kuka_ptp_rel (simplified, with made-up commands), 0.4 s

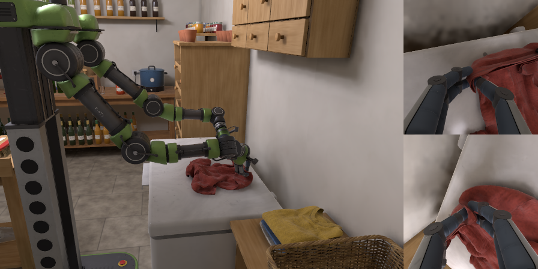R joints -1 29 64 54 -48 122, 762 -95 904, 30 33 -89, -70 -56 -44, 0, tips 0 -9 145, 12 3 147, -12 4 146. L joints 3 41 44 61 -86 51, 760 103 903, 40 -37 -83, -37 -90 22, 0, tips 0 5 146, 12 -5 147, -12 -4 147. Torso joints 658. Base. Camera 392 -1234 1484, 14 94 -32, 99 -14 1

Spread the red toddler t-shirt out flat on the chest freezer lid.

R: PTP_REL {A1 0.01, A2 -0.10, A3 1.40, A4 -0.91, A5 -0.78, A6 1.37}
L: PTP_REL {A1 -0.01, A2 -0.46, A3 2.17, A4 -0.10, A5 -0.83, A6 1.48}
L: GRIP(0.3)
SET_torso({t1 -11.3})
